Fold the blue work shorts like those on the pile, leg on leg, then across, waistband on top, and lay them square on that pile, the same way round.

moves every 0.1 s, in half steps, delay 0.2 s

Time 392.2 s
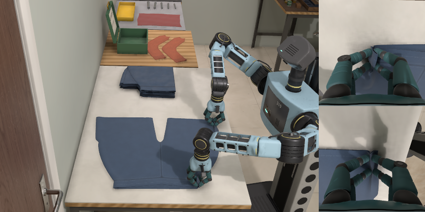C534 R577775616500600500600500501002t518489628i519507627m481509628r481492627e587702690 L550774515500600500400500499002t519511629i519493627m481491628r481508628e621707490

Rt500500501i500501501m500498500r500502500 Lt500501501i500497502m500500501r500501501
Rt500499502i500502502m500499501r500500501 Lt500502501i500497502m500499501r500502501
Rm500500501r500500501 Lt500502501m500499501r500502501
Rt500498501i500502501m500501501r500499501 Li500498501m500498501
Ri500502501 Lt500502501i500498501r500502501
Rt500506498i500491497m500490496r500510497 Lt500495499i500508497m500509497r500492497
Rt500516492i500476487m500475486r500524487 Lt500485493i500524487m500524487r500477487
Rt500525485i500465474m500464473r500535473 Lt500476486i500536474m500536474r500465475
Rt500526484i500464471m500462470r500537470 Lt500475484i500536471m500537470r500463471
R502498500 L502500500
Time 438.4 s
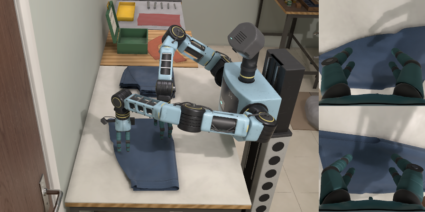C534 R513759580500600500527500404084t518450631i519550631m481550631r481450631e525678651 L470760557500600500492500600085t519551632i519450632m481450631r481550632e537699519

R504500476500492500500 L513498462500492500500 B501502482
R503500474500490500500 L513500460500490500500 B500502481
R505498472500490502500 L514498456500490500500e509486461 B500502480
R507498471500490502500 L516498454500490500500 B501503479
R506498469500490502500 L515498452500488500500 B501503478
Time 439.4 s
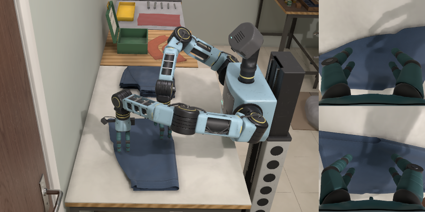C534 R513759580500600500527500404084t518450631i519550631m481550631r481450631e533680649 L471760557499600500492500600085t519551632i519450632m481450631r481551632e530694509

R506500467500488500500 L516498448500488498500 B501503475
R506500467500486500500 L518498446500488500500 B500503475
R506498465498486502500 L518498446500488500500 B500503476
R506498465500486502500 L518498446500488500500 B501503476
R506498467500488502500 L516498448498488500500 B501503475
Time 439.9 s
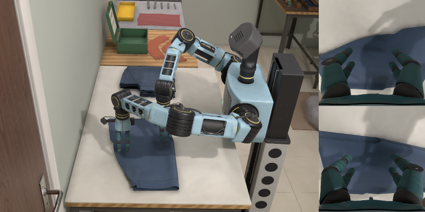C534 R513760580501600500527500404084t518450631i519550631m481550631r481450631e537682649 L471760557500600500492500600085t519551632i519450632m481450631r481551632e526693504

R504500466500488500500 L515500450498488498500 B501503475
R506500467498488500500 L515500450498488498500 B500503476
R506498469498488500500 L517498452500488500500 B500503478
R508498469500490500500 L517498452500488500500e517494464 B501503478
R505498470500490500500 L514498454500488500500 B501502478
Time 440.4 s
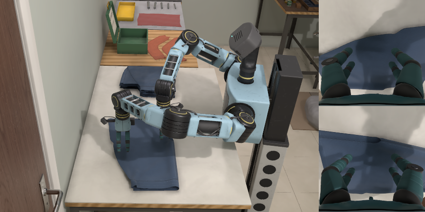C534 R513760580500600500527500404084t518450631i519550631m481550631r481450631e541683647 L470760557500600500493500600085t519551632i519450632m481450631r481551632e522692501

R505500472500490500500 L512500455500490500500 B500502479
R505500474498490502500 L513498460498490500500 B500502481
R507498475500490502500 L515498460498490500500 B501503482
R505498474500490502500 L513498462498490500500 B501502482
R504500478500492500500 L510500465500492498500 B500502483
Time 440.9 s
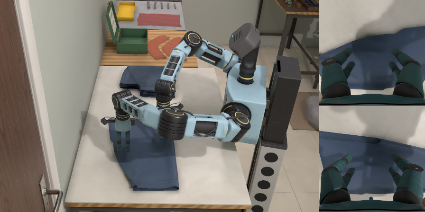C534 R513759579500600500527500404084t518450631i519550631m481550631r481450631e545684646 L471760557499600500492500600085t519551632i519450632m481450631r481551632e519691498

R504500480498492500500 L510498469500492500500 B500502485
R505500483 L511498472500494500500 B501502487
R505500483500494500500 L509498473500494500500 B501501488
R502500486500494500500 L508500477500494500500 B500501489
R504498489 L507498481 B500501491
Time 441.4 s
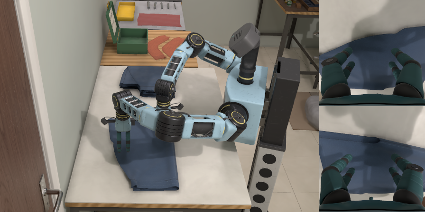C534 R513759579500600500527500404084t518450631i519550631m481550631r481450631e547685645 L471760557500600500492500600085t519551632i519450632m481450631r481551632e517692496

R504498489500496502500 L507498483500496500500 B500501493
R504498491500496502500 L506498487 B500501494
B500501496
L503498494498498500500 B500500498
hold
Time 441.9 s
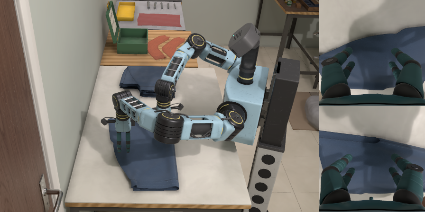C534 R513759579500600500527500404084t518450631i519550631m481550631r481450631e549685644 L471760556500600501492499600085t519551632i519450632m481450631r481551632e516692495

R504498501
hold
hold
R502500500
hold
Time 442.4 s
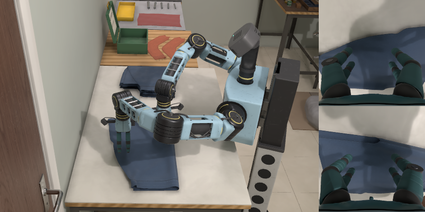C534 R513759579500600500527500404084t518450631i519550631m481550631r481450631e549685644 L471760556500600500491500600085t519551632i519450632m481450631r481551632e516692495

L504498503
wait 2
R502500500
R503504496500504500500 L503504509
R503510492500508500500 L501510516500502500500
R504518487500512500500 L501516527
R503522482500516500500 L501520531
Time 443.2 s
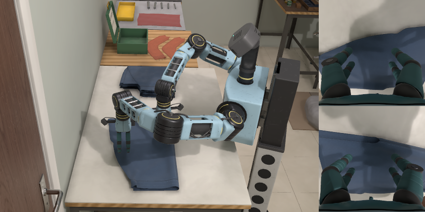C534 R513760578500600500526500403084t518450631i519550631m481550631r481450631e549686643 L471761557500600500492500600085t519551632i519450632m481450631r481551632e515692496

R504526480500518500500 L502522535500504500500
R506526481500518500500 L500524536
R506526481500518502500 L501524537
R506526481500518502500 L501524537502504502500
R503522482500516502500 L500522533
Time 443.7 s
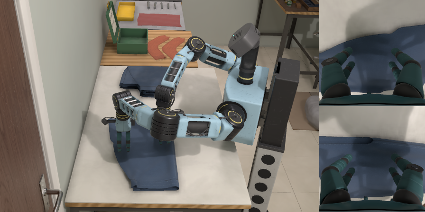C534 R513765575500600500515500401084t518450631i519550631m481550631r481450631e548688639 L470765563501600499493501600085t519551632i519450632m481450631r481551632e512694503

R505520485500512500500 L501518527
R504518491498508500500 L501516516
R503516496 L503516509
R502518500 L502516502
R502520500 L502518500
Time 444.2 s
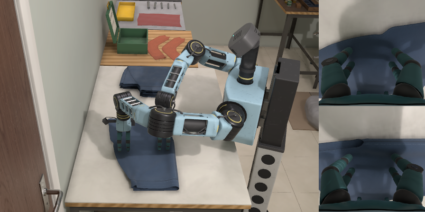C534 R514770571500600500505500400084t518450631i519550631m481550631r481450631e547690636 L470770569500600500495500600085t519551632i519450632m481450631r481551632e510695507

R502520500 L502520500
R502518502 L502518500
hold
Lt500498500i500503500m500505501r500497500
Lt500495500i500509500m500511501r500491500
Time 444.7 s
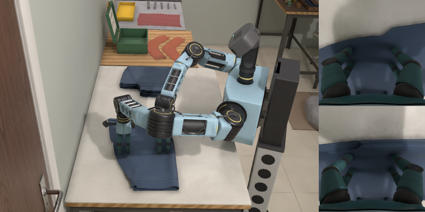C534 R514774571500600500505500400084t518450631i519550631m481551631r481450631e546692635 L470774569500600500495500600085t519551632i519449632m481450631r481551632e510697507

L502504502t500491500i500513500m500516500r500487500
Rr500499500 Lt500493500i500510500m500512500r500490500
Lt500495500r500493500
Lt500496500i500504500m500506500r500494500
Rt501499501m500499500 Li500503500m500504500r500496500
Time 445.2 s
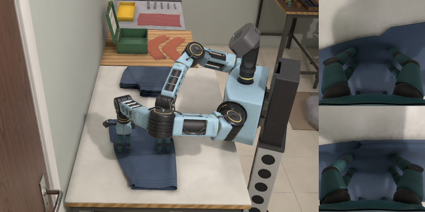C534 R514774571500600500505500400085t518450631i519550631m481551631r481450631e546692635 L470774569499600500495500600069t519544631i519459631m481460631r481543631e510697507

hold
Ri500501501r500498500
Li500501500
Rt500499500 Lr500498500
Rt500498499i500501500m500499500r500499500 Lm500502500
Rt500502500i500495500m500493501r500506501
Rt500506501i500489501m500488501r500512501 Li500500499r500499500
Rt500508500i500487500m500486500r500514500
Rt500505500i500491500m500491500r500509500
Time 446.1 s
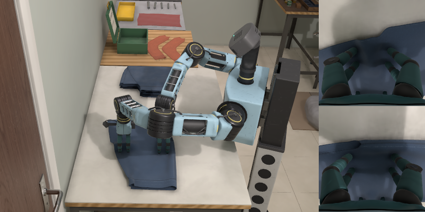C534 R514774571500600500505500400081t519451632i519548632m481547632r481453632e546692635 L470774569499600500495500600065t519541631i519460631m481461631r481541631e510697507

Rt500503500
Rt500504500i500496500m500496500r500505500 Li500500501
Rt500503500i500497500m500498500r500504500
Ri500498500r500503500
Rr500503500
hold
Ri500499500m500499500r500502500
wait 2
Rt500499500i500500499m500501500r500501500 Lt500501500i500499500m500501500r500501500
Rt500497500i500503500m500504500r500497500 Lt500503500i500496500m500496500r500503500
Rt500495500i500505500m500507500r500494500 Lt500506500i500493500m500492500r500506500
Ri500506500m500507500r500494500 Lt500506500i500493500m500491500r500507500
